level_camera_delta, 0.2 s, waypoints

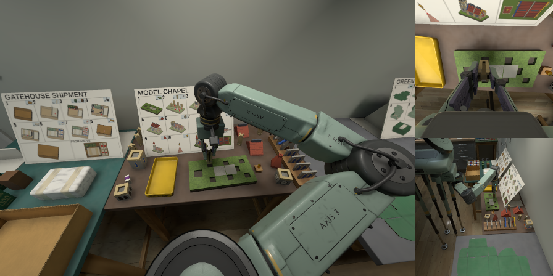R 8 400 353, -1 100 0, 99 1 14, 21. Base. Head -5 43. Camera 1346, 0 68 73, 100 0 0

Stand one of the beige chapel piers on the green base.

R503512501500500500479 B500500500
